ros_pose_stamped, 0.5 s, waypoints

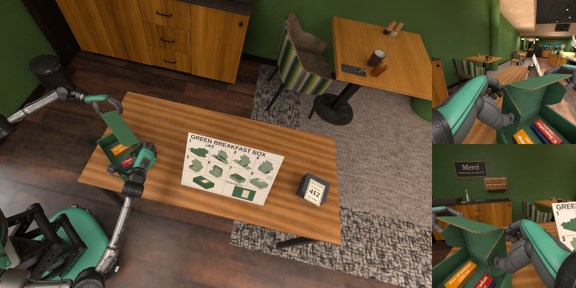R 660 -108 189, 15 74 -66, 93 12 34, 47, tips 15 17 124, 21 79 126, 4 78 125, -13 79 122, -27 81 109. L 676 121 192, 5 -76 -65, -91 24 -35, 47, tips 15 -16 124, 21 -78 125, 4 -78 125, -12 -79 122, -27 -81 109. Base. Camera 542 -604 1065, 39 29 -87, 71 -69 9
right_pose: {position: {x: 0.6598, y: -0.1078, z: 0.1893}, orientation: {x: -0.552, y: -0.725, z: -0.371, w: 0.180}}
right_gripper: {position: 0.0468}
right_thumb: {thumb_x: 0.0149, thumb_y: 0.0166, thumb_z: 0.1240}
right_index: {index_x: 0.0211, index_y: 0.0786, index_z: 0.1255}
right_middle: {middle_x: 0.0037, middle_y: 0.0782, middle_z: 0.1253}
right_ring: {ring_x: -0.0125, ring_y: 0.0790, ring_z: 0.1216}
right_little: {little_x: -0.0275, little_y: 0.0805, little_z: 0.1094}
left_pose: {position: {x: 0.6764, y: 0.1210, z: 0.1921}, orientation: {x: 0.500, y: -0.759, z: 0.363, w: 0.205}}
left_gripper: {position: 0.0475}
left_thumb: {thumb_x: 0.0151, thumb_y: -0.0157, thumb_z: 0.1241}
left_index: {index_x: 0.0210, index_y: -0.0781, index_z: 0.1255}
left_middle: {middle_x: 0.0039, middle_y: -0.0782, middle_z: 0.1255}
left_ring: {ring_x: -0.0122, ring_y: -0.0787, ring_z: 0.1219}
left_little: {little_x: -0.0273, little_y: -0.0809, little_z: 0.1090}
base: {forward: 0.0000, left: 0.0000, turn_left: 0.000}

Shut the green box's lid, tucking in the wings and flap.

right_pose: {position: {x: 0.6162, y: -0.1030, z: 0.1608}, orientation: {x: -0.520, y: -0.738, z: -0.415, w: 0.114}}
right_gripper: {position: 0.0469}
right_thumb: {thumb_x: 0.0161, thumb_y: 0.0162, thumb_z: 0.1248}
right_index: {index_x: 0.0212, index_y: 0.0781, index_z: 0.1256}
right_middle: {middle_x: 0.0036, middle_y: 0.0787, middle_z: 0.1255}
right_ring: {ring_x: -0.0126, ring_y: 0.0791, ring_z: 0.1215}
right_little: {little_x: -0.0272, little_y: 0.0803, little_z: 0.1092}
left_pose: {position: {x: 0.6335, y: 0.1234, z: 0.1633}, orientation: {x: 0.464, y: -0.773, z: 0.408, w: 0.142}}
left_gripper: {position: 0.0479}
left_thumb: {thumb_x: 0.0164, thumb_y: -0.0150, thumb_z: 0.1239}
left_index: {index_x: 0.0209, index_y: -0.0776, index_z: 0.1255}
left_middle: {middle_x: 0.0039, middle_y: -0.0783, middle_z: 0.1255}
left_ring: {ring_x: -0.0122, ring_y: -0.0784, ring_z: 0.1211}
left_little: {little_x: -0.0271, little_y: -0.0808, little_z: 0.1090}
